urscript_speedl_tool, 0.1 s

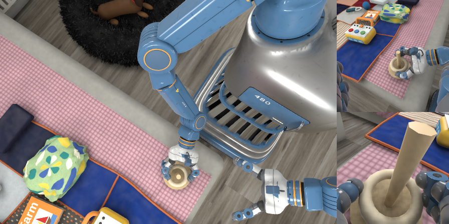R 37 884 -50, -22 43 -88, -97 -14 18, 66, tips 0 -47 115, 15 36 116, -15 47 117. L 196 659 -73, -86 51 3, 7 6 100, 115, tips 0 72 116, 15 -71 117, -15 -71 117. Camera 939, 0 98 20, 100 0 0

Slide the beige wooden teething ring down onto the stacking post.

speedl(in_tool([-0.048, -0.008, 0.017, 0.00, 0.00, 0.00]), a=5) # right
rq_move(141) # right
set_thumb([0.000, 0.000, 0.000]) # right
set_index([0.000, 0.000, 0.000]) # right
set_middle([0.000, 0.000, 0.000]) # right
speedl(in_tool([0.000, 0.000, 0.000, 0.00, 0.00, 0.00]), a=5) # left
rq_move(0) # left
set_thumb([0.000, 0.000, 0.000]) # left
set_index([0.000, 0.000, 0.000]) # left
set_middle([0.000, 0.000, 0.000]) # left
